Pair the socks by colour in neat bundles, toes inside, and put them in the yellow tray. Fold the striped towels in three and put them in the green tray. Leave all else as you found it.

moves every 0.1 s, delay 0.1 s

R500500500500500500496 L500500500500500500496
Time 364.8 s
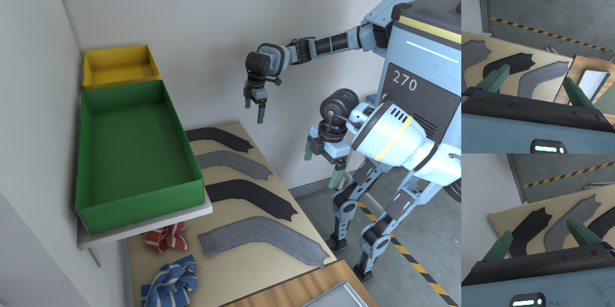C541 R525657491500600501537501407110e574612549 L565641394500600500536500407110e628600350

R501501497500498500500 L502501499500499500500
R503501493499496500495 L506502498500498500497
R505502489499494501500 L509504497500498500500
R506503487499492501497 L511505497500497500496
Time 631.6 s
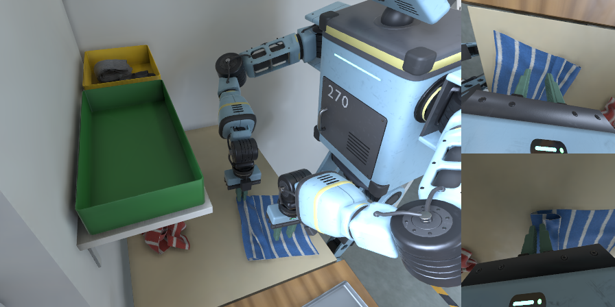C541 R512690408500600500596500527006e501604478 L536681364497600498403497478030e576592308

R499500499500507500511 L472505492500505499500
R500500498500507500500 L475508493501504499500
R499500498500507500506 L476511494501504499500
R499500498500506500500 L478512495500504499500
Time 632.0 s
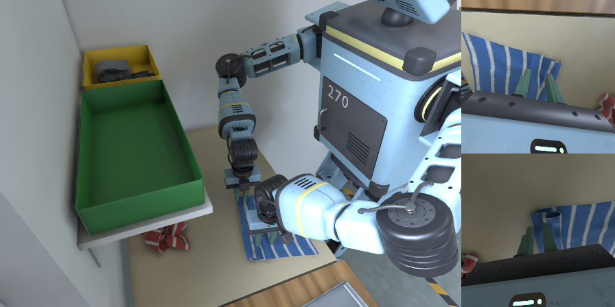C541 R512690407500600500598500517024e501605477 L524684361499600500401498485030e572594312

R500500499500505500506e500498498 L481511496500503499500e490504511
R500500499500504500500 L487509497500502500500
L492506497500502500500
R500501500500501500500 L496503499
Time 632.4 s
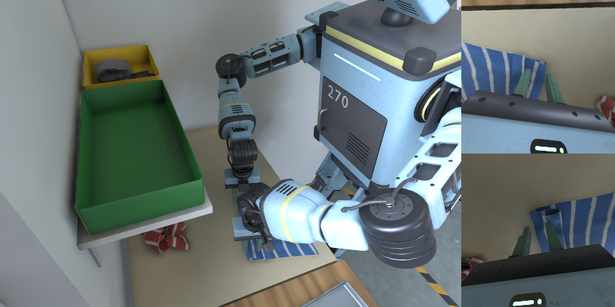C541 R511690407500600500599500510030e501604477 L516688359500600500401500489030e569596316

L498500500
R500500500 L500500500
hold
R500500500
R499503500 L500503500
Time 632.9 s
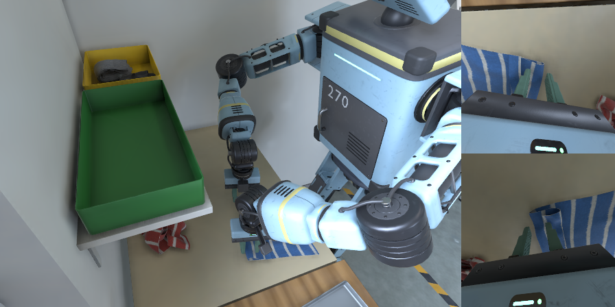C541 R512690407500600500600500510030e502604477 L516689359500600500400500490030e568596316

R499507500 L500507500
R499510500 L499510500
R498511501 L499510500
R498509501 L500509500
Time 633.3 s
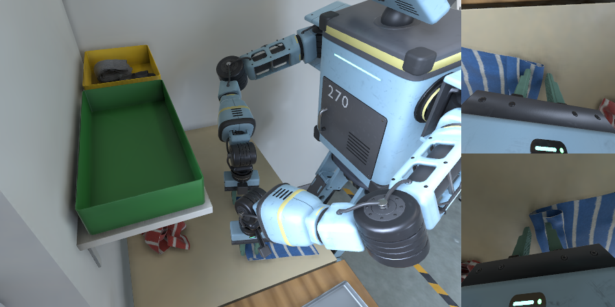C541 R511694407500600500600500510030e502607476 L515692359500600500400500490030e568598317

R499506500 L500506501
R500503500 L500503500
L500502500
hold
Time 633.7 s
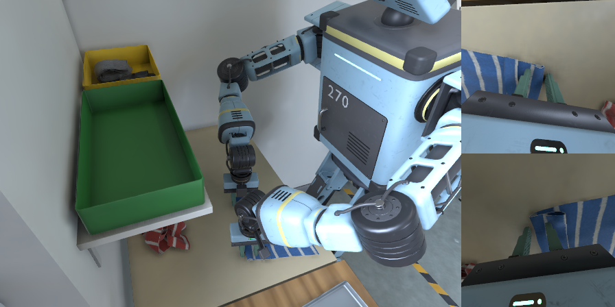C541 R511695407500600500600500510030e503607476 L515694359500600500400500490030e568599317

hold
R500503500
hold
R500503500
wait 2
L501502500
R502503500500500500495 L502502500500500500495
L503502500
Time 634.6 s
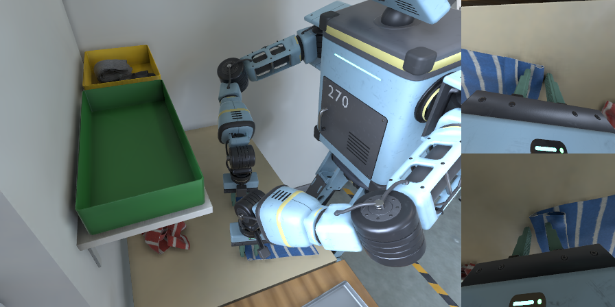C541 R511695407501600500600499510025e503608476 L516694359500600500400500490028e568599317

R502503501500500501495 L503502500500500500492
R502503501 L503502500
R502504501500500500495 L503502499500499500494
R503504501 L503502499
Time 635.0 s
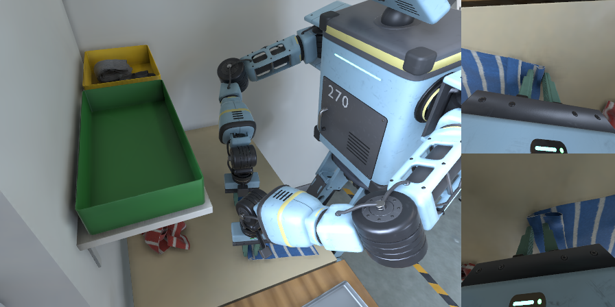C541 R512695407500600500599500510015e503608476 L517694359500600500401500490014e568599317

R503503501500500500495 L503502500500500500496
R503504501 L503502500
R502504501500500500497 L503502499500500500496
R503503501 L503502499
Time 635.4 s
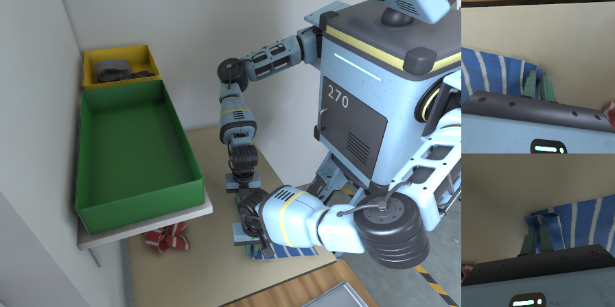C541 R513695407501600500599499510003e503608476 L518694359500600500401500490004e569599316

R502504501500500501504 L503502500
R502504501
hold
R501504501500500499495 L501502499500500500495
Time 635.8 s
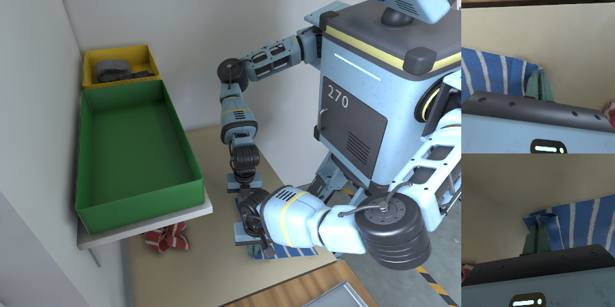C541 R513695407500600500599500510004e503608476 L518694359500600499401500490004e569599316

hold
hold
hold
hold
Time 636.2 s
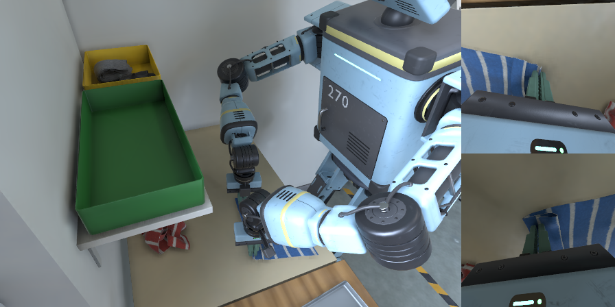C541 R514695407501600499599499510000e503608476 L518694359500600499401500490002e569599316

hold
hold
L501502500
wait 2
R500498501501500497500 L501500499
R500493501501500494512 L500498499
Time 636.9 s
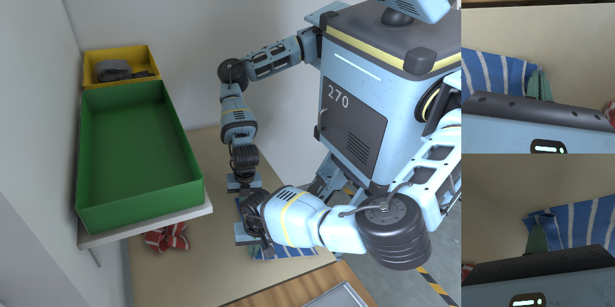C541 R514695407502600500599498510000e503608476 L518694359500600499401500490002e569599316

R497494500 L499495499
R495497499500500499518 L499492500
R494500498 L499491500
R493500497500500499512 L499492499
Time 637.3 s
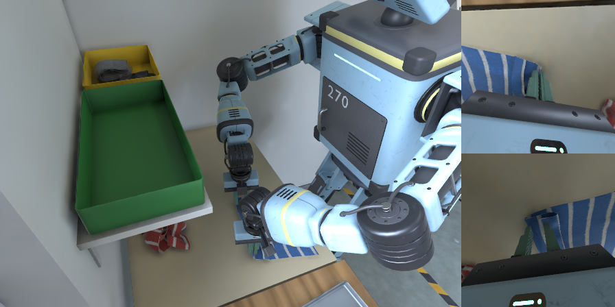C541 R512693407506600501599494510024e502607476 L518690359500600499401500490002e569597315

R494501498 L499493499
R496501498 L499494500
R498504499 L499495500
R499506500 L500497500
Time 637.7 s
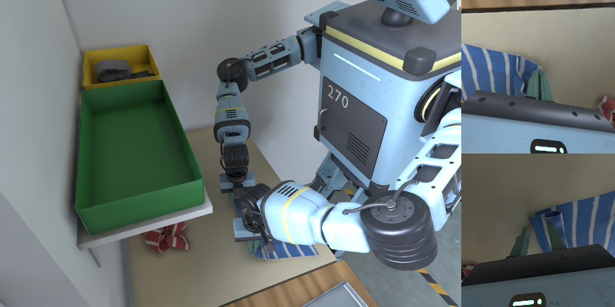C541 R510694406507600501599493510036e503608476 L517687359500600499401500490002e570596314

hold
L500500500
hold
R500501500
Re499497499 L500499501
R500500500 L500495502
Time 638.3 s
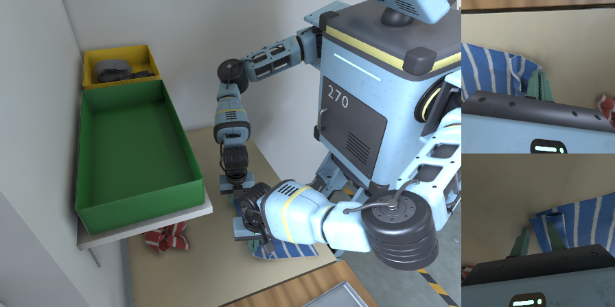C541 R509695406507600501599493510036e503608475 L517687359500600499401500490002e570595314

R500498500 L499489503e498491500
R500498500 L498484505e497488500
R499498500 L498481506
R498498500 L498481506
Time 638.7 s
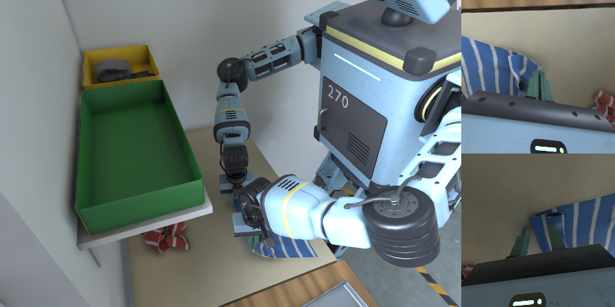C541 R509694406507600501599493510036e503607475 L517681360500600499401500490002e569591314

R498497500 L499481505
R499498500 L499485504
R500499500 L499491503
L499496502
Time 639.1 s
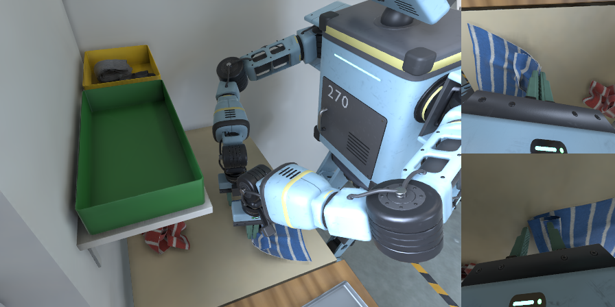C541 R509693406507600501599493510036e502606475 L516674362500600499401500490002e568588314

hold
L500500500
hold
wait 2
R497500498
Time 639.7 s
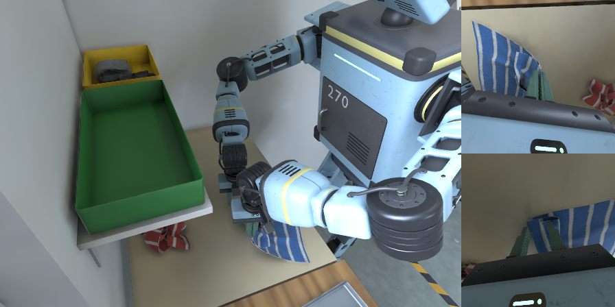C541 R509693406507600501599493510036e502606475 L516673363500600500401500490002e568588314

R495500496
R494500495
R496500496
R497503498
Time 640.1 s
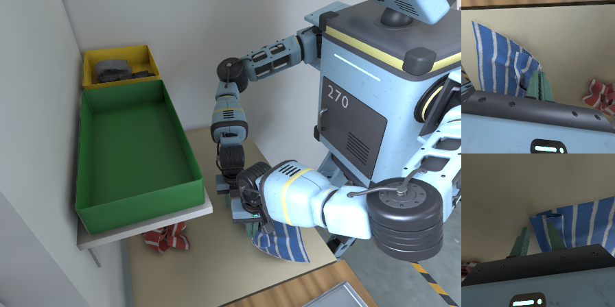C541 R506693404507600501599493510036e503606474 L516673363500600499401500490002e568588314

R499506500
R500507500
R500506500
R500504500
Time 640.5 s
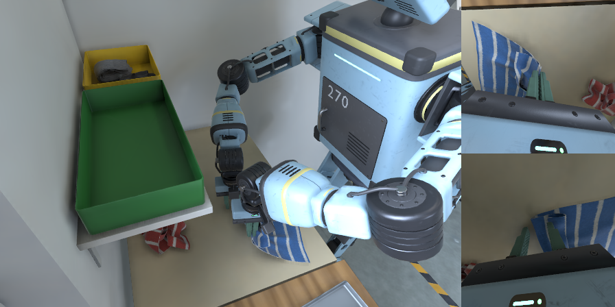C541 R506695404507600501599493510036e503608473 L516673363500600499401500490002e568588314

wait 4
R500502500
R500503500
hold
hold
R501503500
R503503500499500500494
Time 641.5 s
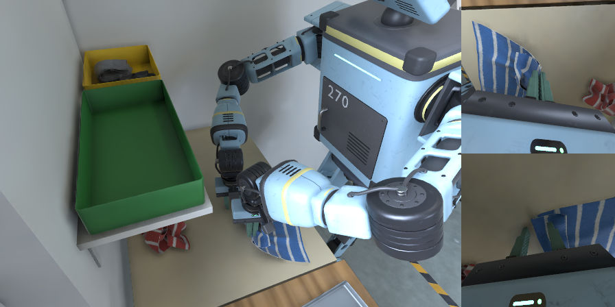C541 R506696404507600501599493510036e503608473 L516673363500600499401500490002e568588314

R504503500
R504503501500500500489
R503503501
R503503501500500501492
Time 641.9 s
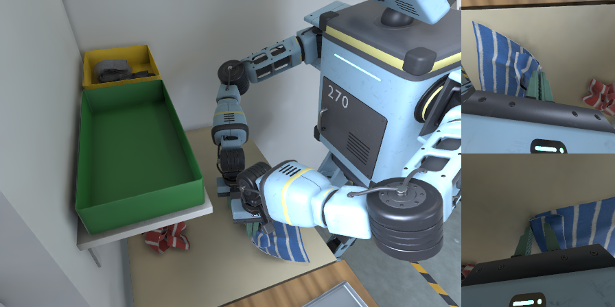C541 R508696404507600500599493510024e503608473 L516673363500600500401500490002e568588314

R503503501
R502503501500500500494
R503503501
R503504501500500500496
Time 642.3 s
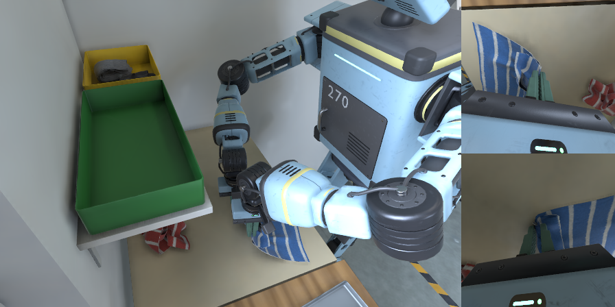C541 R509695404506600500599494510011e503608473 L516673363500600499401500490002e568588314

R504504501
R503504502500500500495
hold
hold
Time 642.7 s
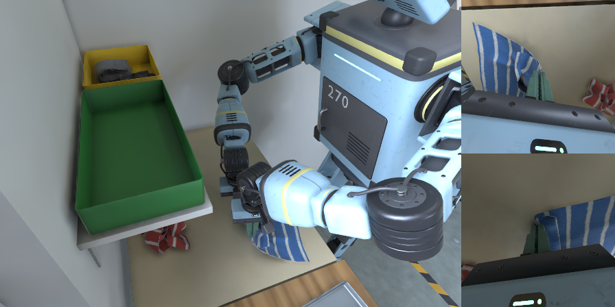C541 R510695404506600500599494510003e503608474 L516673363500600500401500490002e568588314

hold
hold
hold
hold
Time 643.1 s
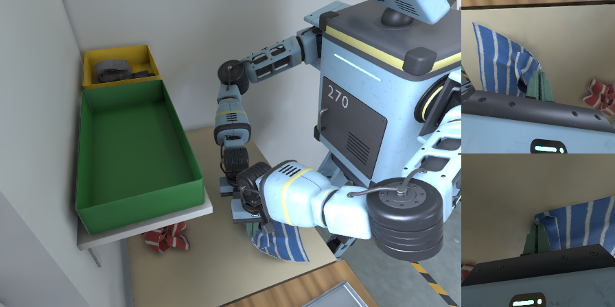C541 R510695404506600500599494510003e503608474 L516673363500600499401500490002e568588314

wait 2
R498498502501499501500 L498498499500499500500
R495491503501497501500 L497497499500497500500
R491484503500495502500 L496496499500495500500
R490480503499495502500e495484505 L496496499500495500500
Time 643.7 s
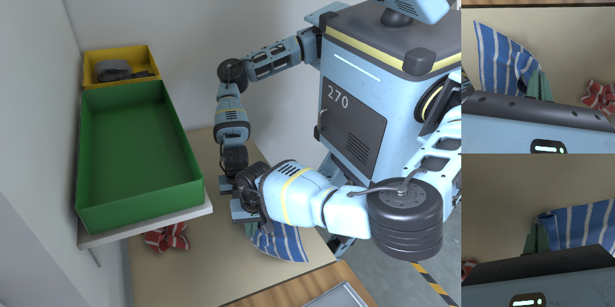C541 R507691405504600500599496514003e502606475 L515672362500600500401500485002e568588314

R489478502499495502500 L495496500500495500500
R488477502500494502500 L494496500500494500500
R488480502500494502500 L495497499500494500500
R488481501500494502500 L495496499500494500500
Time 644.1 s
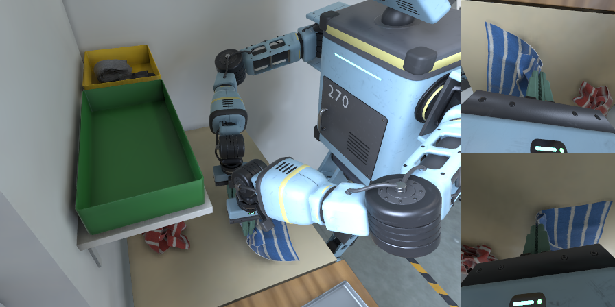C541 R502682405501600500597499523003e500599477 L513670362500600500403500477002e567587315

R487482501500495501500 L494495500500494500500
R487483501500495500500 L494496500500495500500
R486484500500495500500 L494496500500495500500
R485484499500495500500 L494496501500495500500
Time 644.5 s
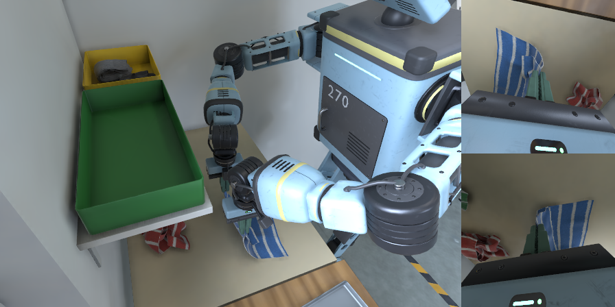C541 R496674405500600500595500530003e499595478 L510668362500600500405500469002e567586316

R486485499500495500500 L493496501500495500500
R488488500500496500500 L494496501500496500500
R491492500500497500500 L496497501500497500500
R494494499500498500500 L497498500
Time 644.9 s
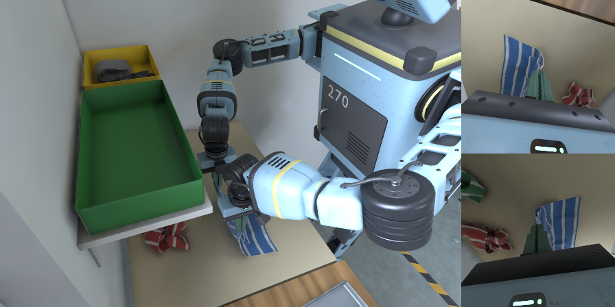C541 R491669405501600500593500536003e498592479 L508667362500600500407500464002e565586317

R497497499 L498500500500499500500
R499499500
hold
hold
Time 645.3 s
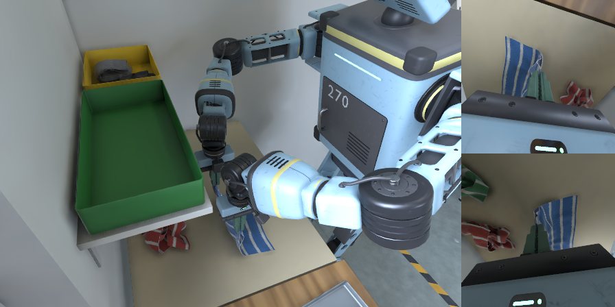C541 R490668405501600500593500537003e498591478 L507666362500600500407500463002e565586317

hold
hold
hold
hold
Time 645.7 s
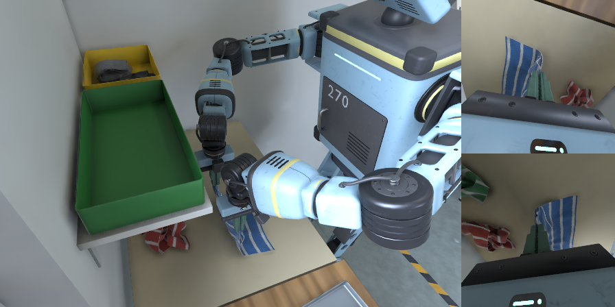C541 R490668405500600500593500537003e498591478 L507667362500600500407500463002e565586317

hold
hold
R503506500500500501500e499499500 L503506500500500501500
R506513501499500502500e500502501 L505512501499500502500e501502498
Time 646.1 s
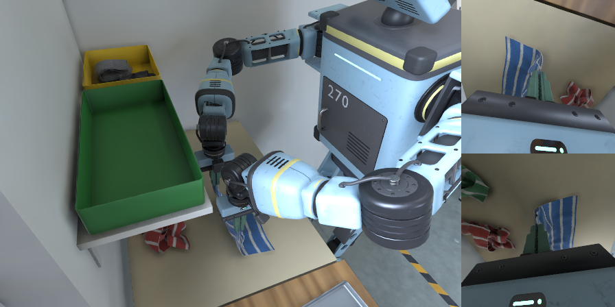C541 R491669405500600500593500536003e498591478 L508667362499600500407499463002e565586317

R508516502499500503500 L508516501499500503500e502503498
R510514503498500504500 L508513502499501504500
R512513503498501505500 L512513502498501504500
R514510503498501505500 L513510503498501505500
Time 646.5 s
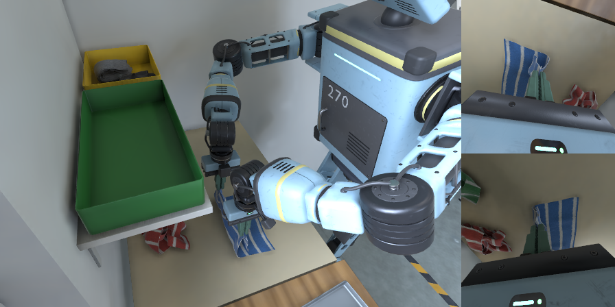C541 R495675406494600497593507536003e498594480 L511674363494600497407494464002e567588316

R516508503498501505500 L513508503498501506500
R516508504498501506500 L514508503498501506500
R516509504498501507500 L515509503498501506500
R516510504498501506500 L515510503498501506500
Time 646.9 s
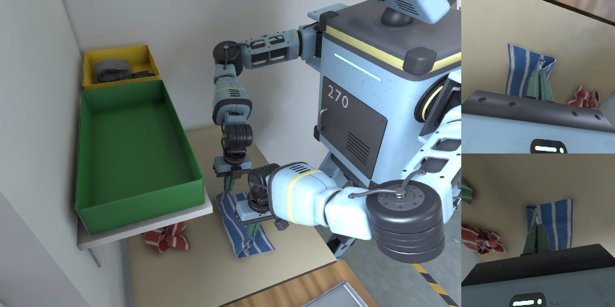C541 R502679408485599494593516534003e499596482 L517678365485599494407484466002e569589313

R516511504498501506500 L514511503497500506500
R515512503498501505500 L513511503497501505500
R513513503498501505500 L511512503498501505500
R512512503498501504500 L510513502499501504500
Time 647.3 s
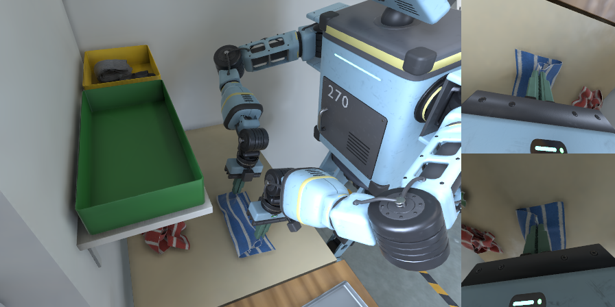C541 R509684410477597491592524532003e500600482 L523683366477597490409475468002e571593312

R510512502498501504500 L509512501499501503500e501507501
R508512501499500503500 L507511501498500503500e500506502
R506512501499500502500 L505511501499500503500e500508502
R504510501499500502500 L504511501
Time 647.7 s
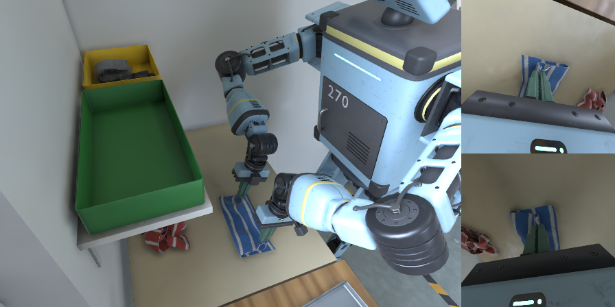C541 R512689410473596489591529531003e501604481 L526688367472595489410470469002e572596313

R503509501 L503509501499500501500
R502506501500501501500 L502506500
hold
R500501500
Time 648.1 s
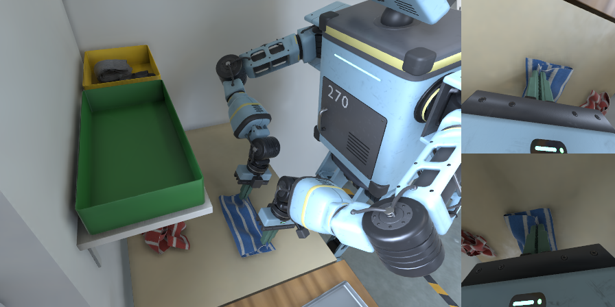C541 R514692411472595489590531530003e502607481 L527691367472595488410469469002e572599313

L500500500
hold
R501500500
R505501501 L503500500
R509501502500500500510 L505501500500500501510
R508500502500500500507e500499498 L506500501500500501508
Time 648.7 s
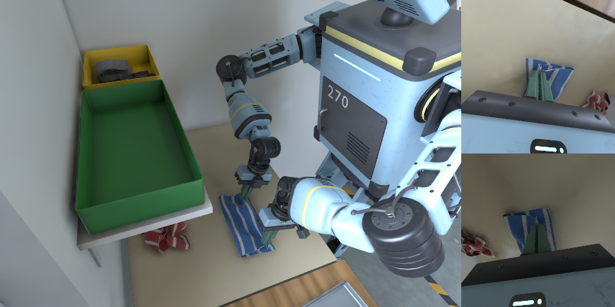C541 R515692411472595489590531530003e502607481 L528691367471595488410469469002e572599313

R506499501500500500510 L505499502500500500518
R505498501 L504498502
R505497502500500500514 L505497502500500500512
R505493502 L505493502
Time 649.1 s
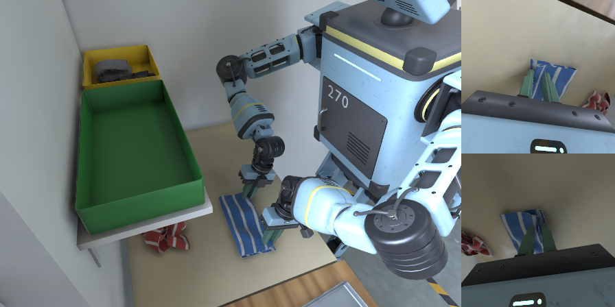C541 R518692412472595489590530530023e502607481 L530690368471595488410469469023e573599312

R505488502500499500503 L505489502500500500503
R503486502 L504486501
R502487501 L503486501500501500500
R500490501502496501500 L501489500499504499500
